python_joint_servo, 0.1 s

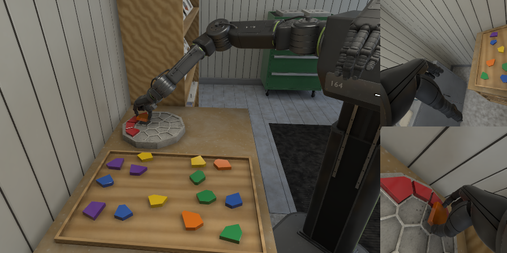R joints 82 79 -115 77 39 -56 89, 447 -676 64, -10 -22 -97, 46 -87 15, 27, tips 13 12 104, 13 65 105, 6 37 53, -8 35 47, -18 35 43. L joints 155 30 -113 121 106 -71 84, 409 43 440, 0 0 -100, -100 0 0, 81, tips 13 10 103, 18 -89 104, 3 -90 105, -11 -90 102, -24 -88 86. Torso joints 765. Base. Camera 925 204 586, -55 -66 -51, -76 65 -1
right.servo_j([1.438, 1.380, -2.003, 1.352, 0.681, -0.977, 1.555])
right.gripper.move(0.027)
right.move_thumb(0.013, 0.012, 0.104)
right.move_index(0.013, 0.065, 0.105)
right.move_middle(0.006, 0.037, 0.053)
right.move_ring(-0.008, 0.035, 0.047)
right.move_little(-0.018, 0.035, 0.043)
left.servo_j([2.700, 0.526, -1.978, 2.119, 1.855, -1.232, 1.466])
left.gripper.move(0.081)
left.move_thumb(0.013, 0.010, 0.103)
left.move_index(0.018, -0.089, 0.104)
left.move_middle(0.003, -0.090, 0.105)
left.move_ring(-0.011, -0.090, 0.102)
left.move_little(-0.024, -0.088, 0.086)
torso.move(0.765)
base.move(0.000, 0.000, 0.000)

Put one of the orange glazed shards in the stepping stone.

right.servo_j([1.411, 1.357, -2.010, 1.332, 0.673, -0.964, 1.583])
right.gripper.move(0.012)
right.move_thumb(0.014, 0.026, 0.102)
right.move_index(0.014, 0.051, 0.103)
right.move_ring(-0.008, 0.036, 0.046)
